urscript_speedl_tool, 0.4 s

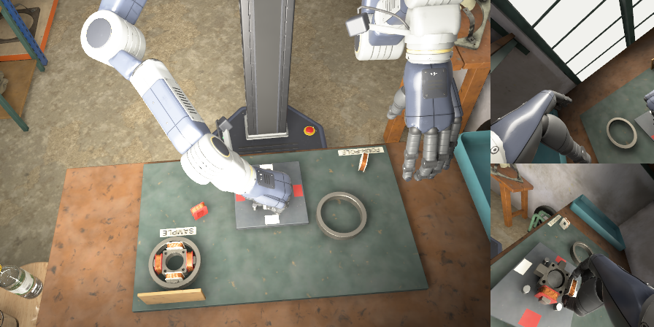R 22 781 384, 0 100 0, 100 0 4, 17, tips 15 24 124, 16 67 125, 6 45 63, -10 42 56, -22 41 51. L 227 537 363, 0 100 0, -7 0 100, 96, tips 15 12 123, 21 -106 124, 4 -106 125, -13 -107 122, -28 -104 102. Camera 1644, -4 85 52, 100 4 0

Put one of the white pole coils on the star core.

speedl(in_tool([0.013, 0.001, 0.001, 0.00, 0.00, 0.00]), a=5) # right
rq_move(251) # right
set_thumb([0.000, 0.000, 0.000]) # right
set_index([-0.001, -0.002, 0.002]) # right
set_middle([0.000, 0.000, 0.000]) # right
set_ring([-0.002, 0.002, -0.002]) # right
set_little([0.000, 0.000, 0.000]) # right
speedl(in_tool([0.000, 0.000, 0.000, 0.00, 0.00, 0.00]), a=5) # left
rq_move(0) # left
set_thumb([0.000, 0.000, 0.000]) # left
set_index([0.000, 0.000, 0.000]) # left
set_middle([0.000, 0.000, 0.000]) # left
set_ring([0.000, 0.000, 0.000]) # left
set_little([0.000, 0.000, 0.000]) # left
